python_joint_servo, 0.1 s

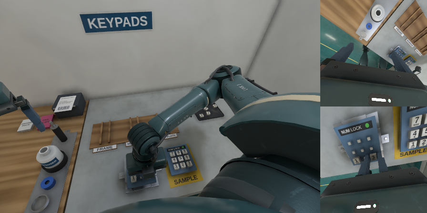R joints 71 47 -100 134 -117 82 116, 280 -148 45, 1 0 -100, -43 -90 0, 23. L joints 100 29 -85 97 -80 99 -111, 452 95 273, 0 0 -100, 0 -100 0, 110. Torso joints 385. Base. Head -39 42. Camera 95 -52 540, 58 -46 -67, -62 -78 0
right.servo_j([1.235, 0.828, -1.753, 2.345, -2.045, 1.435, 2.022])
right.gripper.move(0.023)
left.servo_j([1.743, 0.509, -1.476, 1.686, -1.398, 1.730, -1.944])
left.gripper.move(0.110)
torso.move(0.385)
base.move(0.000, 0.000, 0.000)
head.move(-0.674, 0.734)

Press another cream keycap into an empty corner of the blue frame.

right.servo_j([1.237, 0.829, -1.750, 2.349, -2.043, 1.437, 2.023])
right.gripper.move(0.032)
left.servo_j([1.743, 0.509, -1.477, 1.686, -1.399, 1.729, -1.944])
